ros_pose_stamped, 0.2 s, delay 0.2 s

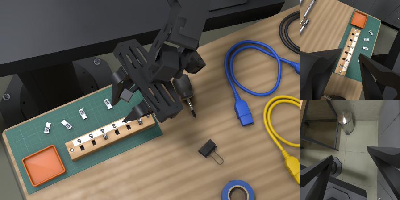R 334 -512 191, 47 29 -83, 48 -88 -4, 66. L 383 179 130, 17 -50 -85, -95 -32 0, 35. Camera 651 144 944, -32 10 -94, 25 97 2
right_pose: {position: {x: 0.3341, y: -0.5122, z: 0.1912}, orientation: {x: -0.929, y: -0.231, z: -0.275, w: 0.089}}
right_gripper: {position: 0.0660}
left_pose: {position: {x: 0.3834, y: 0.1795, z: 0.1299}, orientation: {x: 0.779, y: -0.562, z: 0.224, w: 0.162}}
left_gripper: {position: 0.0350}

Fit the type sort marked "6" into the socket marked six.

right_pose: {position: {x: 0.3342, y: -0.5123, z: 0.1912}, orientation: {x: -0.929, y: -0.231, z: -0.275, w: 0.089}}
left_pose: {position: {x: 0.3914, y: 0.1498, z: 0.0910}, orientation: {x: 0.746, y: -0.610, z: 0.207, w: 0.166}}
